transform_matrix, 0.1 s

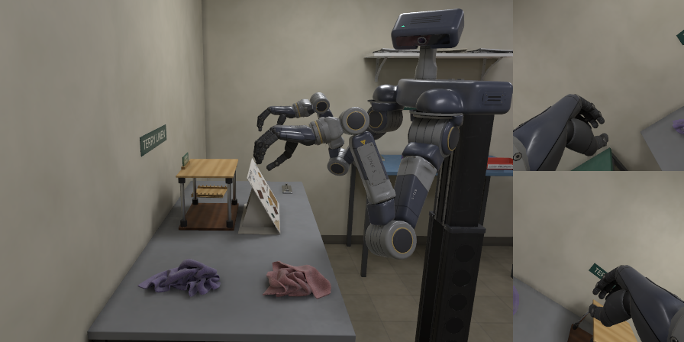R 523 -269 1296, 57 0 -82, 82 0 57, 18, tips 15 30 125, 21 63 125, 4 63 125, -12 64 121, -28 66 109. L 524 271 1294, 57 0 -82, -82 0 -57, 18, tips 15 -30 124, 21 -63 126, 4 -63 125, -13 -63 121, -27 -66 109. Base. Camera 532 1223 1508, 1 -97 -24, -100 -1 0
right matrix: -0.001 0.822 0.570 0.523 1.000 0.003 -0.003 -0.269 -0.004 0.570 -0.822 1.296; gripper: 0.018; thumb: 0.015 0.030 0.125; index: 0.021 0.063 0.125; middle: 0.004 0.063 0.125; ring: -0.012 0.064 0.121; little: -0.028 0.066 0.109
left matrix: 0.003 -0.820 0.572 0.524 -1.000 -0.002 0.003 0.271 -0.001 -0.572 -0.820 1.294; gripper: 0.018; thumb: 0.015 -0.030 0.124; index: 0.021 -0.063 0.126; middle: 0.004 -0.063 0.125; ring: -0.013 -0.063 0.121; little: -0.027 -0.066 0.109
base: 0.000 0.000 0.000

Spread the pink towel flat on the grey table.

right matrix: 0.000 0.821 0.570 0.522 1.000 0.002 -0.003 -0.269 -0.004 0.570 -0.821 1.277; gripper: 0.017; thumb: 0.015 0.030 0.124; ring: -0.012 0.063 0.122; little: -0.027 0.066 0.109
left matrix: 0.003 -0.820 0.572 0.524 -1.000 -0.001 0.003 0.271 -0.002 -0.572 -0.820 1.274; index: 0.021 -0.064 0.125; middle: 0.004 -0.062 0.125
